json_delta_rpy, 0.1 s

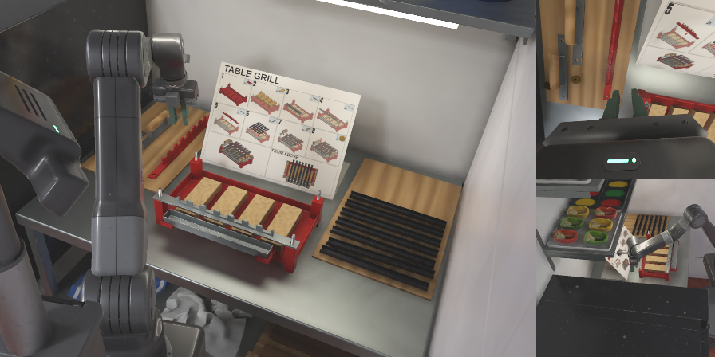R 702 75 173, 13 -4 -99, 3 -100 4, 21. Base. Camera -506 -308 982, 78 8 -62, 15 -99 6

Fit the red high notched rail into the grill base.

{"arm": {"position": {"x": 14.4, "y": 9.8, "z": -5.0}, "rotation": {"roll": 0.5, "pitch": -0.6, "yaw": -3.7}}}
